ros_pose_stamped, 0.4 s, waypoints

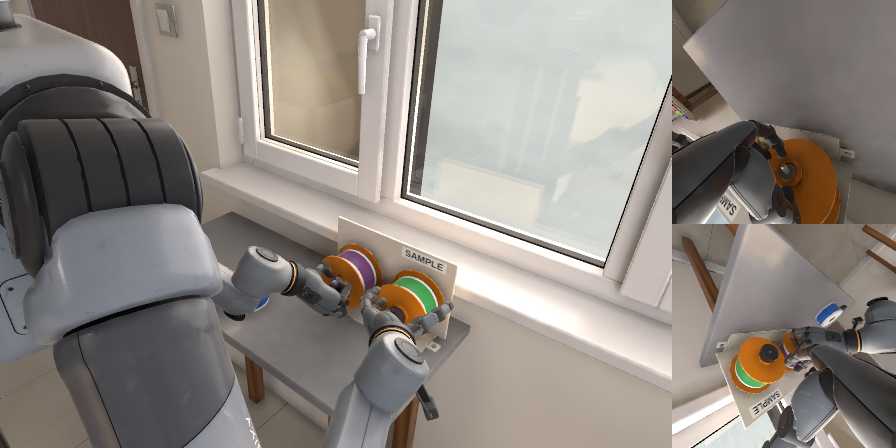R 516 -137 170, 99 16 1, -14 86 -49, 96, tips 17 -20 118, 30 112 119, 6 114 120, -19 113 117. L 543 79 85, 93 32 -17, -14 75 64, 23, tips 17 -19 108, 26 -72 110, 6 -45 63, -14 -43 57. Camera -1 -519 684, 58 65 -49, 75 -66 2
right_pose: {position: {x: 0.5160, y: -0.1369, z: 0.1697}, orientation: {x: -0.232, y: 0.665, z: -0.123, w: 0.699}}
right_gripper: {position: 0.0960}
right_thumb: {thumb_x: 0.0173, thumb_y: -0.0197, thumb_z: 0.1184}
right_index: {index_x: 0.0298, index_y: 0.1122, index_z: 0.1195}
right_middle: {middle_x: 0.0056, middle_y: 0.1139, middle_z: 0.1205}
right_ring: {ring_x: -0.0186, ring_y: 0.1131, ring_z: 0.1175}
left_pose: {position: {x: 0.5429, y: 0.0789, z: 0.0846}, orientation: {x: 0.147, y: 0.752, z: 0.320, w: 0.557}}
left_gripper: {position: 0.0225}
left_thumb: {thumb_x: 0.0169, thumb_y: -0.0193, thumb_z: 0.1081}
left_index: {index_x: 0.0262, index_y: -0.0718, index_z: 0.1101}
left_middle: {middle_x: 0.0056, middle_y: -0.0448, middle_z: 0.0633}
left_ring: {ring_x: -0.0135, ring_y: -0.0427, ring_z: 0.0567}

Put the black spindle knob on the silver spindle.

right_pose: {position: {x: 0.5160, y: -0.1368, z: 0.1697}, orientation: {x: -0.232, y: 0.665, z: -0.123, w: 0.699}}
right_thumb: {thumb_x: 0.0172, thumb_y: -0.0196, thumb_z: 0.1184}
right_index: {index_x: 0.0300, index_y: 0.1123, index_z: 0.1195}
right_middle: {middle_x: 0.0056, middle_y: 0.1144, middle_z: 0.1201}
right_ring: {ring_x: -0.0183, ring_y: 0.1129, ring_z: 0.1176}
left_pose: {position: {x: 0.5121, y: 0.0729, z: 0.0844}, orientation: {x: 0.147, y: 0.752, z: 0.320, w: 0.557}}
left_gripper: {position: 0.0311}
left_thumb: {thumb_x: 0.0169, thumb_y: -0.0133, thumb_z: 0.1091}
left_index: {index_x: 0.0272, index_y: -0.0788, index_z: 0.1101}
left_middle: {middle_x: 0.0056, middle_y: -0.0444, middle_z: 0.0735}
left_ring: {ring_x: -0.0134, ring_y: -0.0404, ring_z: 0.0655}
